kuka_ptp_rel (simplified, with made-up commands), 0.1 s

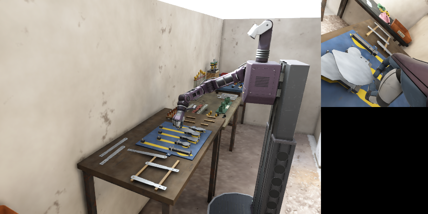R joints 61 21 -84 84 80 -46 -23, 474 74 891, -3 4 -100, 19 98 4, 7, tips 14 25 90, 15 52 92, 5 37 56, -8 35 50, -18 34 45. Torso joints 741. Base. Camera 243 1307 1462, 27 -91 -32, -96 -29 1

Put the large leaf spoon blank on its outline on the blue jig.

PTP_REL {A1 0.51, A2 -3.77, A3 -0.66, A4 -2.50, A5 -1.07, A6 0.20, A7 1.93}
GRIP(0.0)
SET_torso({t1 -1.5})
